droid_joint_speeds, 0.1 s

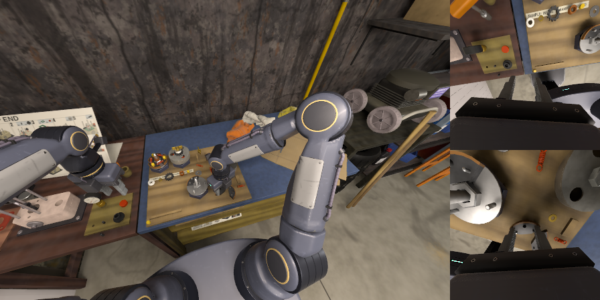R joints -3 34 22 118 -44 48 31, 375 -96 36, 0 0 -100, 44 -90 0, 39. L joints -9 3 -4 107 -21 72 -3, 372 254 205, 0 0 -100, -25 -97 0, 40. Torso joints 503. Base. Camera 48 -21 666, 65 -18 -74, -27 -96 0

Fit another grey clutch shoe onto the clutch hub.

[0.00, -0.14, 0.09, -0.04, 0.15, 0.16, -0.10, 0.68, 0.00, 0.00, 0.00, 0.01, 0.00, 0.00, 0.00, 0.63, 0.001, 0.000, 0.000, 0.00]
